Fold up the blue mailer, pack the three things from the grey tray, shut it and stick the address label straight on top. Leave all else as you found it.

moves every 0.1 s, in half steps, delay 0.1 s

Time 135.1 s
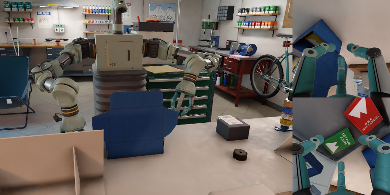C517 R436613451510599504586490550086t500449647i544526646m456525646e387553507 L539593506469590470592536513030t500523647i520488646m480488647e594545584

hold
hold
hold
hold
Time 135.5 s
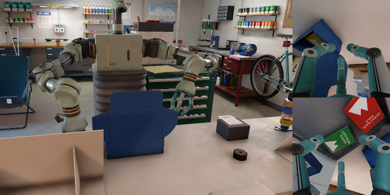C517 R437613451510599503586490550086t500449647i544526646m456525646e388553507 L538593506469590469592536513030t500523647i520488646m480488647e594545584

hold
R500496502 L499496502
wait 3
R505534503499500502500
R509566504498498507500
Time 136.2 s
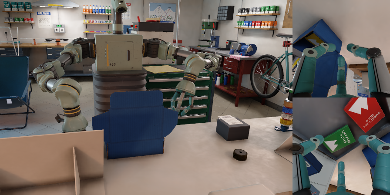C517 R437613451510599503586490550086t500449647i544526646m456525646e389553506 L539593506469590470592536513030t500523647i520488646m480488647e594545584

R510584506498498509500
R505572505
R501546504497500505500
hold
